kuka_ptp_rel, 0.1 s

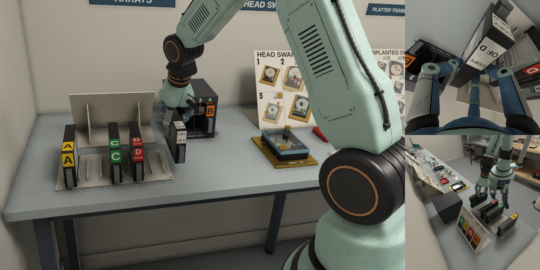R joints 33 22 106 -8 27 -59, 439 -330 136, 20 -28 -94, 84 54 1, 18, tips 0 -27 146, 6 10 141, -5 10 141. Torso joints 280. Camera 111 519 560, 24 -86 -45, -95 -30 7

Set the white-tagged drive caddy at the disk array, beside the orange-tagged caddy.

PTP_REL {A1 2.64, A2 0.00, A3 0.83, A4 2.48, A5 -1.03, A6 -4.59}
GRIP(15.7)
SET_thumb({thumb_x 0.0, thumb_y 0.1, thumb_z -1.3})
SET_index({index_x 1.6, index_y -0.6, index_z 0.6})
SET_middle({middle_x -1.6, middle_y -0.6, middle_z 0.6})
